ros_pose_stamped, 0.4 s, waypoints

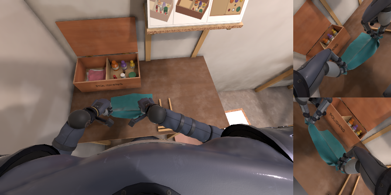R 320 -11 124, -6 -1 -100, 94 34 -6, 0, tips 15 38 126, 24 52 126, 6 53 126, -10 43 56, -22 42 51. L 326 175 154, -3 0 -100, -94 33 3, 0, tips 15 -37 125, 25 -46 124, 6 -50 125, -10 -43 56, -22 -42 51. Base. Head -6 66. Camera 110 -6 782, 41 -4 -91, -10 -100 0
right_pose: {position: {x: 0.3197, y: -0.0113, z: 0.1243}, orientation: {x: -0.576, y: -0.817, z: 0.020, w: 0.022}}
right_gripper: {position: 0.0000}
right_thumb: {thumb_x: 0.0148, thumb_y: 0.0378, thumb_z: 0.1257}
right_index: {index_x: 0.0236, index_y: 0.0524, index_z: 0.1258}
right_middle: {middle_x: 0.0061, middle_y: 0.0531, middle_z: 0.1261}
right_ring: {ring_x: -0.0105, ring_y: 0.0429, ring_z: 0.0560}
right_little: {little_x: -0.0219, little_y: 0.0416, little_z: 0.0511}
left_pose: {position: {x: 0.3263, y: 0.1753, z: 0.1539}, orientation: {x: 0.578, y: -0.816, z: -0.009, w: 0.012}}
left_gripper: {position: 0.0000}
left_thumb: {thumb_x: 0.0148, thumb_y: -0.0374, thumb_z: 0.1254}
left_index: {index_x: 0.0248, index_y: -0.0463, index_z: 0.1244}
left_middle: {middle_x: 0.0056, middle_y: -0.0505, middle_z: 0.1253}
left_ring: {ring_x: -0.0105, ring_y: -0.0428, ring_z: 0.0556}
left_little: {little_x: -0.0220, little_y: -0.0416, little_z: 0.0506}
base: {forward: 0.0000, left: 0.0000, turn_left: 0.000}
head: {pan: -0.100, tilt: 1.149}

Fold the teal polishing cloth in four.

right_pose: {position: {x: 0.2885, y: -0.0068, z: 0.1322}, orientation: {x: -0.576, y: -0.817, z: 0.026, w: 0.024}}
right_gripper: {position: 0.0003}
right_thumb: {thumb_x: 0.0167, thumb_y: 0.0569, thumb_z: 0.1189}
right_index: {index_x: 0.0217, index_y: 0.0452, index_z: 0.1229}
right_middle: {middle_x: 0.0055, middle_y: 0.0448, middle_z: 0.1221}
right_ring: {ring_x: -0.0106, ring_y: 0.0425, ring_z: 0.0560}
right_little: {little_x: -0.0215, little_y: 0.0416, little_z: 0.0511}
left_pose: {position: {x: 0.2877, y: 0.1799, z: 0.1632}, orientation: {x: 0.569, y: -0.822, z: -0.020, w: 0.018}}
left_thumb: {thumb_x: 0.0168, thumb_y: -0.0548, thumb_z: 0.1195}
left_index: {index_x: 0.0219, index_y: -0.0404, index_z: 0.1218}
left_middle: {middle_x: 0.0057, middle_y: -0.0447, middle_z: 0.1226}
left_ring: {ring_x: -0.0107, ring_y: -0.0431, ring_z: 0.0553}
left_little: {little_x: -0.0214, little_y: -0.0412, little_z: 0.0512}
